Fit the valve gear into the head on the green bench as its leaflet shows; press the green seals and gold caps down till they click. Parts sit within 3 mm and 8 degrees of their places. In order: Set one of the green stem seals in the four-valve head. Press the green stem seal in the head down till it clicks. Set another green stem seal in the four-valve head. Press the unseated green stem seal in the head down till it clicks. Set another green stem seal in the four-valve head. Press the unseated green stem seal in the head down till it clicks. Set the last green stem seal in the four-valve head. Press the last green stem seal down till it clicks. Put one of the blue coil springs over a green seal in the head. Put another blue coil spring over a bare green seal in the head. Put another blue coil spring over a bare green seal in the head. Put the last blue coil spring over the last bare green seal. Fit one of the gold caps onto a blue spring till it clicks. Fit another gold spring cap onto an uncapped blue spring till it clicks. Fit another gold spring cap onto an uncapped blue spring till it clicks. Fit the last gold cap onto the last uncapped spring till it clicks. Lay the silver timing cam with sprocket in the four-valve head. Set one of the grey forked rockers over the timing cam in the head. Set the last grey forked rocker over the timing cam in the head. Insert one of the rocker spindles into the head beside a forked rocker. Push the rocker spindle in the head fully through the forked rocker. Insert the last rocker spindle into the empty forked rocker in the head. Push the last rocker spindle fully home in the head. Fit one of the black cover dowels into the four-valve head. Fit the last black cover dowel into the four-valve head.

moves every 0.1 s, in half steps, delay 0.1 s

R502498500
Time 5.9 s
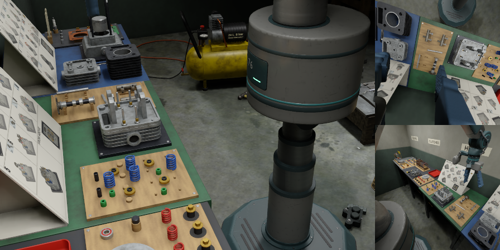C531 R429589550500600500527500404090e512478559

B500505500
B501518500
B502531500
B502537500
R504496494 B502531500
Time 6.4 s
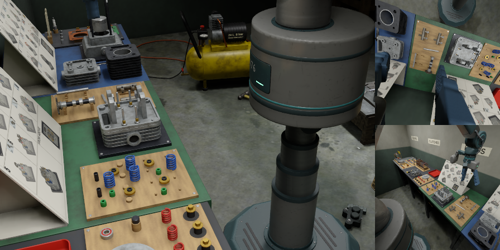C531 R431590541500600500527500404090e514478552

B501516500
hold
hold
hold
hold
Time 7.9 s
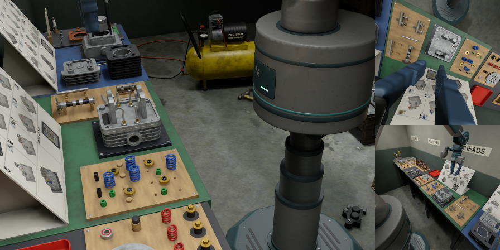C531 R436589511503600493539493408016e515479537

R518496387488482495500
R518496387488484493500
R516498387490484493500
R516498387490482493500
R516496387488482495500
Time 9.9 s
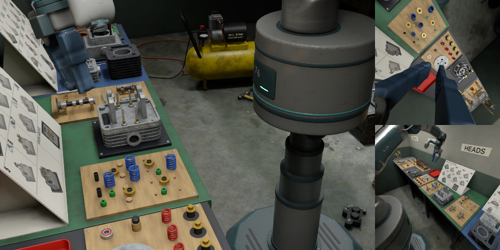C531 R448589429526594477570466437016e507506500

R502522504e496536498
R502532502e496548498
R502538502e496552498
R502546502e494554498
R502548504e494552496
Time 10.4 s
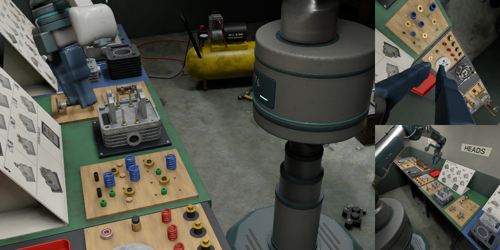C531 R448597429526594477570466437016e507513500

R502542504e494550498
R502542504e496550498
R504538502e496550498
R502538502e496552498
R502538502e496552498
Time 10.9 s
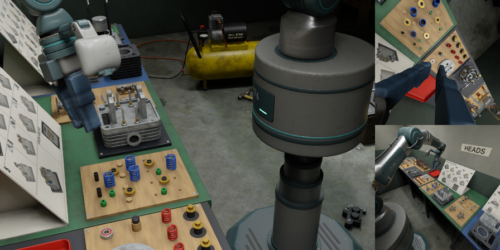C531 R448610429526594477570466437016e506525499

R502542504e494552498
R502538502e496550498
R502536502e496550498
R502536502e496550498
R502536504e496550498
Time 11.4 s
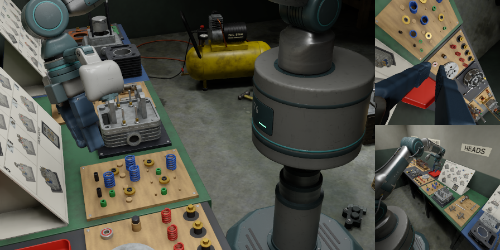C531 R448621429526594477570466437016e506536499

R502538504e496550498
R502540502e496550498
R502540502e496550498
R502536502e496550498
R502536502e496550498
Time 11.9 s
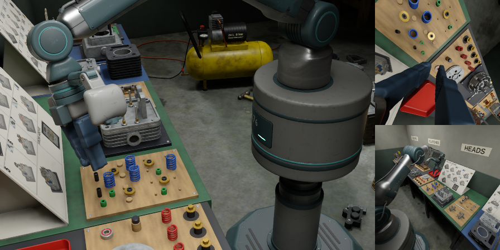C531 R448632429526594477570466437016e506547499

R502538502e496550498
R502540502e496550498
R502540502e496550498
R502534504e496548498
R502528504e498546500
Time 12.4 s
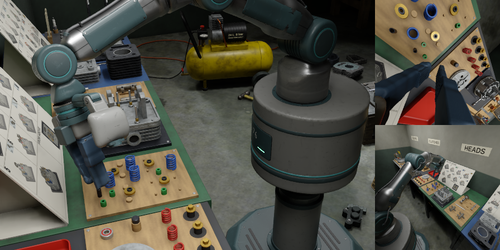C531 R448643429526594477570466437016e506558499

R502518502e498538500
R502508502
hold
hold
hold
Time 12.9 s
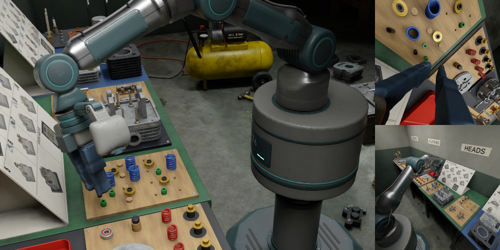C531 R448647429525594477570466437016e507564500

hold
R502500502
R498510506
R491522510
R487534513500500502500
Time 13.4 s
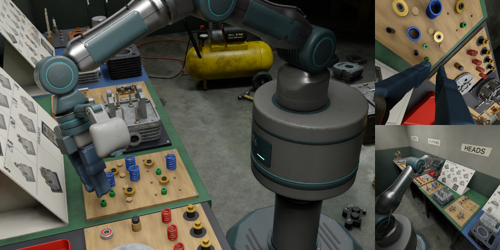C531 R448649430526594477570466437016e506565500

R487538511
R496538506
R502534500
R506524498
R506516500
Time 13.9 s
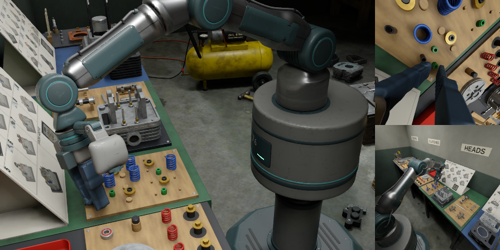C531 R446659431525594477570466437016e504569499

hold
R502504502
R502502502500500500492
hold
hold
hold
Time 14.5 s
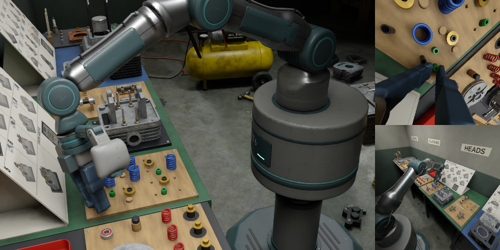C531 R446660431524594478570467437012e504569499

hold
hold
R504502500500500500495
hold
hold
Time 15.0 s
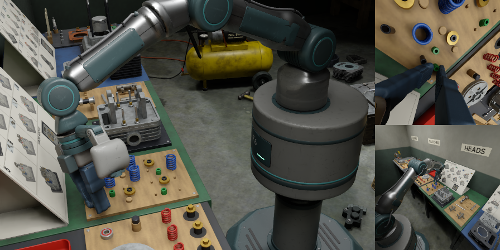C531 R446660431525594478570467437011e504569499

R504478504
R503454510
R504430530500504500500
R505424554500508500500
R508432579500512500500
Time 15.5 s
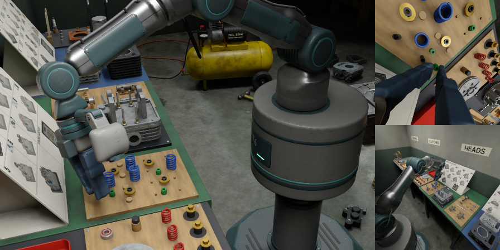C531 R446650435524594477569467436011e505564501

R509448595500514500500
R508460601500518500500
R508462603500518498500
R508464603500520498500
R508464603502520500500
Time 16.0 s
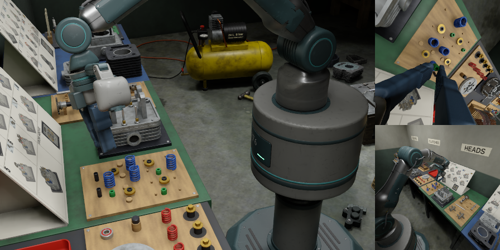C531 R448638460520594473558466426011e513545517

R510464603502522500500
R510462603502522500500
R508464603500520500500
R508464601500520500500
R508464601502520498500
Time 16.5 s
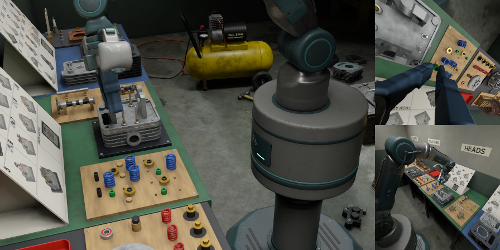C531 R449629487514594469543466416011e523532533

R508464603502518498500
R508470603502516500500
R508480601502514500500
R507514583502512500500
R505546560502508500500
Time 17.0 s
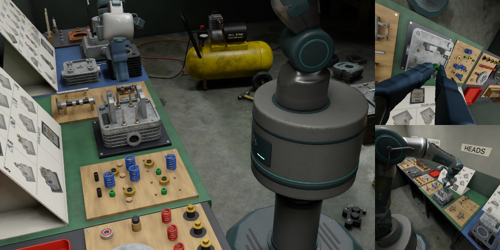C531 R451622514509594467529466411011e532526545

R502554530502504500500
R501540510
R502520502
R502504500500500500500
hold
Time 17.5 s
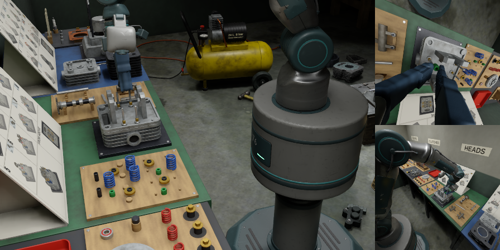C531 R451633520509594468526466410011e529527547

hold
hold
hold
R504498498
R504496498
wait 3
R500502502
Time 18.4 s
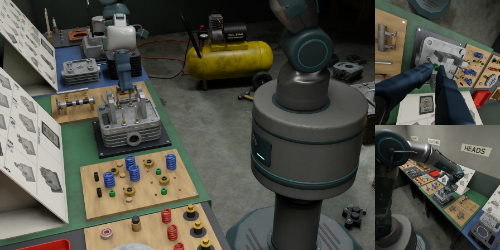C531 R451632519509594467526466410011e529527547

R498508502502500498500
R498514502
R500518500
R502520500
R502518500500500500510
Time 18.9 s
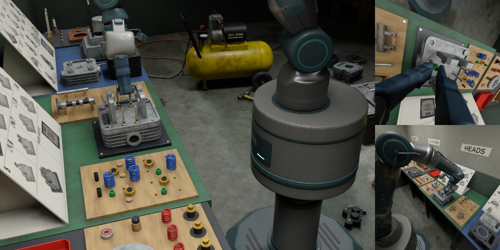C531 R450636520510594468526467409011e527528547

R502510500500500500505
hold
hold
hold
hold
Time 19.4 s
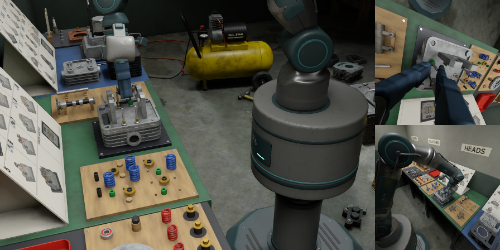C531 R450638520510594468526467409016e526529547

R502498500506500502500
R502500502512500505500
R502498500516500505500
R502498500516500505500
R500498502516500507500
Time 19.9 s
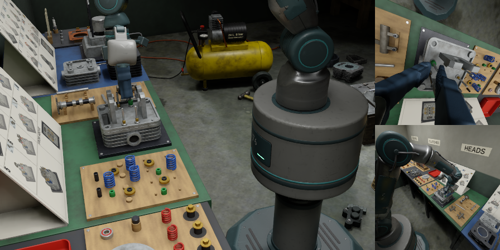C531 R450638520507597476527475407016e527528546

R500498504518500507500
R502498502518500505500
R502500502516500505500
R502502504516500505500
R502504504516500505500
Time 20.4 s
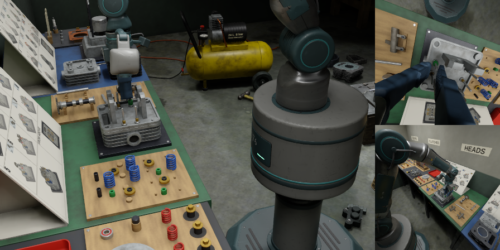C531 R450639521502600491528491404016e530527542

R500508502514500505500
R500512502510500503500
R502516502
R502520502
R502524502
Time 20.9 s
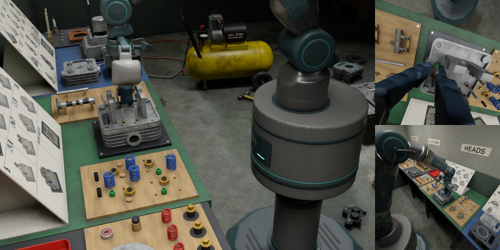C531 R450642521499600500528500404016e529527540

R502532502
hold
hold
R502512500
R502490498
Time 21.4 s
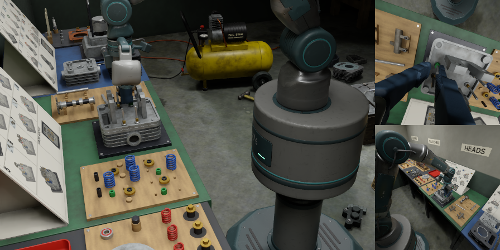C531 R450642521500600500528500404016e528528540

R502460496
R506430494
R511410483
R514412463498498500500
R522450433494496498500
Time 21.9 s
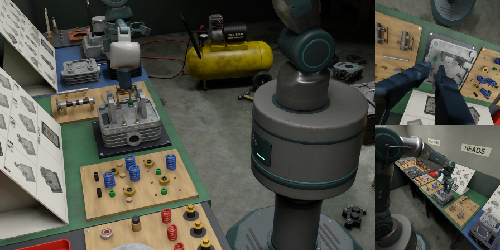C531 R451628518499600500528500404016e535525540

R529496409490494497500
R534528400488492495500
R534538400486492495500
R534540400486492495500
R534540400484492495500
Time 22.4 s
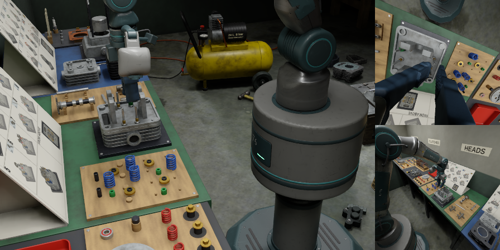C531 R458630494503600491534490406016e537525535

R534540400484490495500
R533542402484490495500
R533542402484492493500
R533540402484492493500
R531540402484492495500
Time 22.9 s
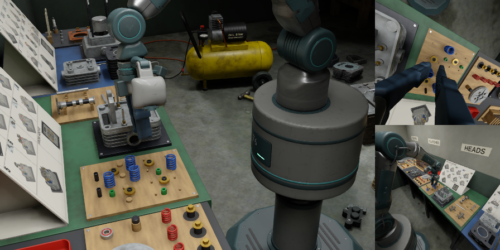C531 R467641468509597479540477411016e532529525

R531540402486492495500
R531540408488494495500
R527538417490494495500
R519532441492496498500
R512526467
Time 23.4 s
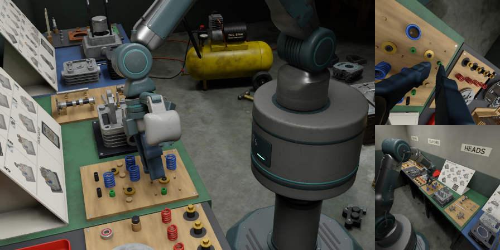C531 R475651444515595472544468416016e528536513

R505512486
hold
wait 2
R502498502
hold
R502498504
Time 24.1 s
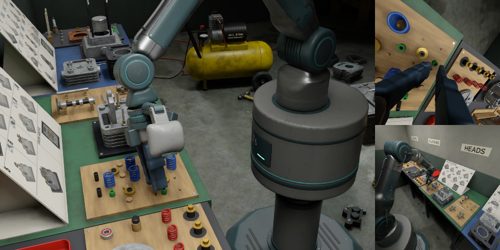C531 R476654441515594470544466417016e527538510

hold
hold
hold
R504510500
R506522496
R504526494
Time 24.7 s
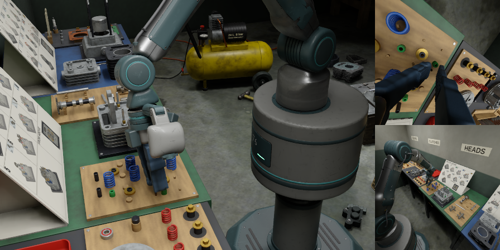C531 R477656441515594470545466417016e526538510

R504520496
hold
R502502502
R502502502500500500492
hold
hold
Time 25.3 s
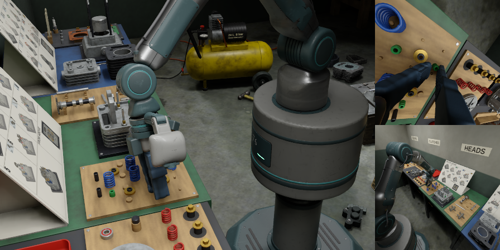C531 R477660440515594470545467417015e525540508

hold
hold
hold
R502500502498500500495
hold
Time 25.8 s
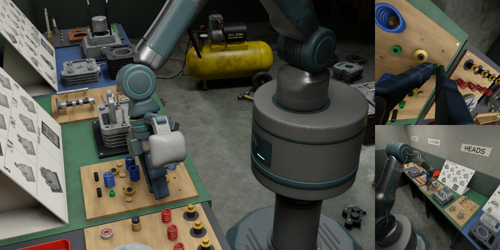C531 R477660440515594470545467417011e525540508

hold
R499478512
R495458526500502500500
R485444555500504500500
R475444583500504500500
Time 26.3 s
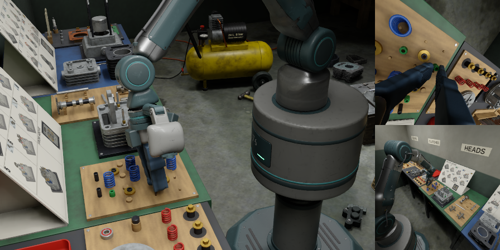C531 R476654443515594469544466417011e526538510

R469446596500506500500
R468448600502508500500
R468450600502508500500
R468450600502508500500
R468450600502508500500
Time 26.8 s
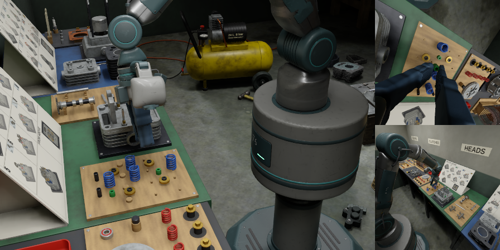C531 R467641469513594468538466414011e530530525

R468452600502508500500
R469456598502508500500
R471464591502506500500
R480486565
R488506537
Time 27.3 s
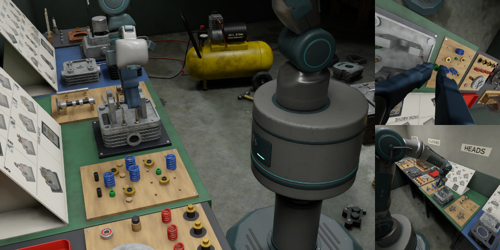C531 R458630493511594468533466412011e533526537

R495510516
R500504506500500500500
hold
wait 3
R502498498
hold
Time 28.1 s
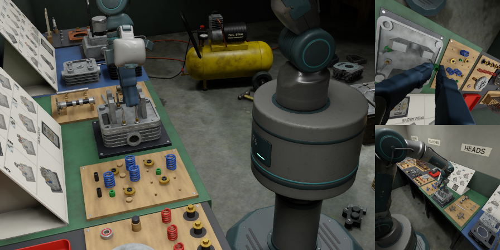C531 R457632497511594468533466412011e532526539

R500496498
hold
R502498500
hold
R502500502
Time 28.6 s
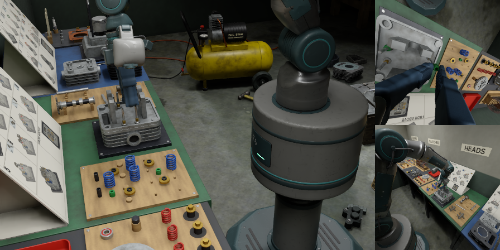C531 R457632496511594468533466412011e531527539

R502506502
R502512502
R502516502500502498500
R502518502
R502520500500500500500
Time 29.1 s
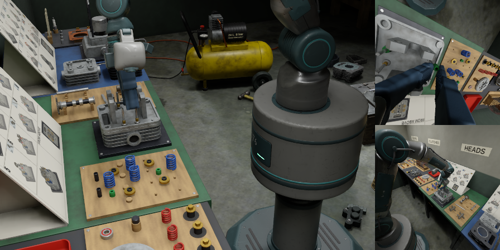C531 R457635497512594468532466412011e530527539

R502514500500500502510
R502506500502500502505
hold
R502498500500500500500
hold
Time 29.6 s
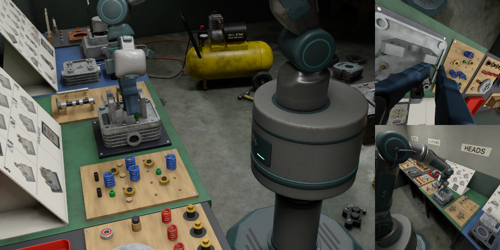C531 R457638497511594469532467411016e529528538

hold
R502498502506500502500
R502498502512500505500
R502498502516500505500
R500498502516500505500
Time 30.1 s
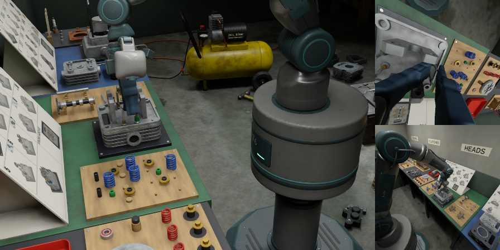C531 R457638497510596472532471410016e530528537

R500496502516498507500
R502496504516498507500
R502498504518500507500
R500502504518500507500
R500504504516500507500
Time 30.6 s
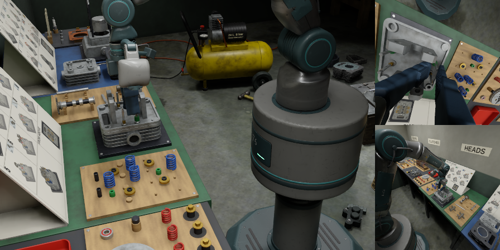C531 R457638497504599487534486407016e532527534

R500506504516500505500
R502508504514500505500
R500512502510500503500
R502514502504500502500
R502520502
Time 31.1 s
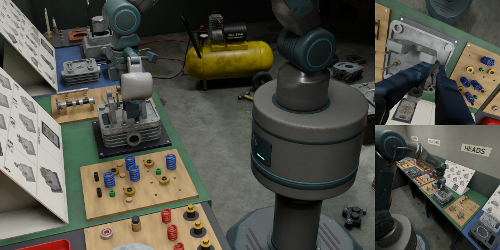C531 R456641498500600500534500406016e532528531

R504522502
R502530502
R502532502
hold
hold
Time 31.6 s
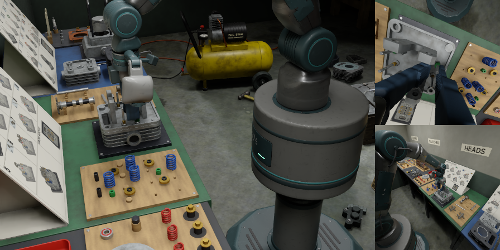C531 R456642498499600500535500406016e531528531

R504512502
R504490500
R504458498
R508432492498496502500
R518448471494470500500
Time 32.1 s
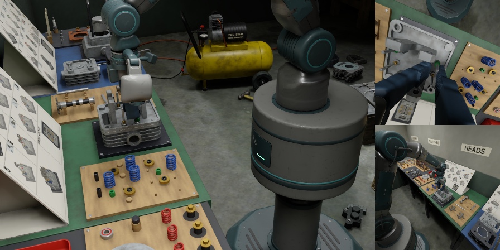C531 R456639498500600500534500406016e533527531

R523484451492442496500
R523508445492426494500
R521516453490422491500
R520518461491422489500
R520520465493422490500
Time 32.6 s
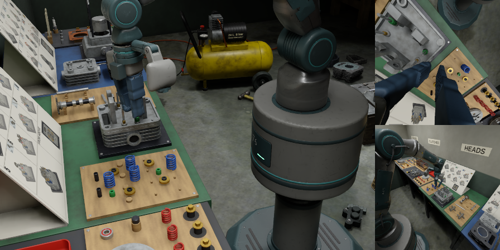C531 R461635487505600495575493434016e534527529

R518518467495422490500
R518516469497422488500
R518518471499422488500
R518518473499422488500
R518518471501422488500
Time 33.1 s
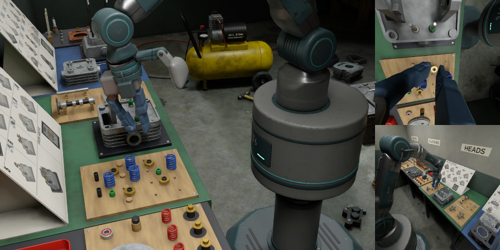C531 R466640478518598501598482501016e527533521

R518518471505422488500
R518520469507422490500
R518522469507424490500
R516526467507426490500
R516532467506434492500
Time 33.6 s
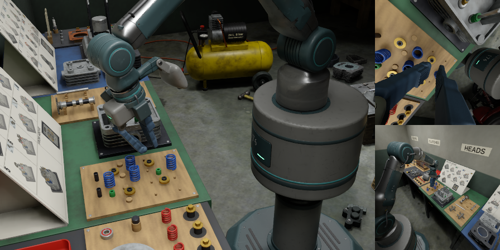C531 R470646469521596520571471564016e524541509

R511534475504456496500
R509530486502480500500
R504516496500494500500
R502504500
hold
